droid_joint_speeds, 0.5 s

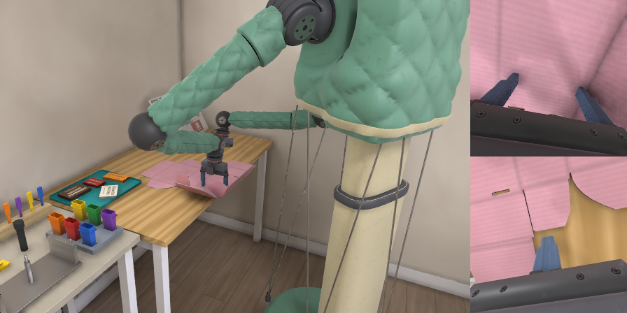R joints 31 7 -53 71 40 -83 -77, 710 96 27, -12 17 -98, 85 53 -1, 0. L joints 23 51 -71 109 39 -70 1, 484 261 15, 0 0 -100, -85 -52 0, 100. Torso joints 945. Base. Camera -789 1015 798, 76 -52 -39, -55 -84 3

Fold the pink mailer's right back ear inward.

[0.00, -0.01, 0.00, -0.05, 0.00, 0.04, -0.03, 1.00, 0.00, 0.00, 0.00, -0.01, 0.01, 0.00, -0.01, 0.09, -0.001, 0.000, 0.000, 0.000]
